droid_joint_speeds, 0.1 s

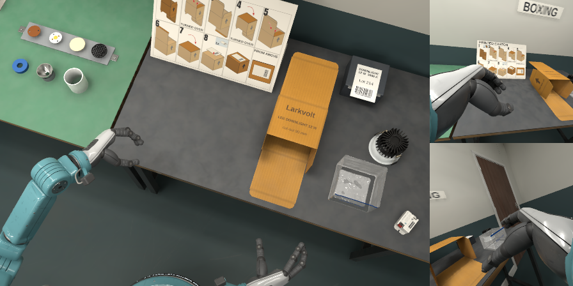R joints -28 30 -27 123 96 80 -18, 329 -339 954, 95 -14 -28, -3 -93 37, 96, tips 15 -10 124, 21 103 125, 4 104 125. L joints 26 21 -22 114 39 -62 52, 507 60 1034, 7 -75 -66, -100 -3 -8, 36, tips 15 -20 124, 21 -71 126, 4 -71 125. Torso joints 369. Base. Camera 200 -192 2102, 32 5 -95, 14 -99 0

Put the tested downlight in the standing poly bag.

[0.10, 0.31, -0.05, -0.41, -0.51, -0.15, 0.50, 0.00, 0.000, 0.000, 0.000, 0.000, 0.000, 0.000, 0.000, 0.000, 0.000, -0.28, -0.05, -0.29, 0.03, -0.63, 0.52, -0.37, 0.70, 0.000, 0.028, 0.000, 0.000, 0.014, 0.000, 0.000, 0.024, 0.000, 0.000, 0.000, 0.000, 0.00]
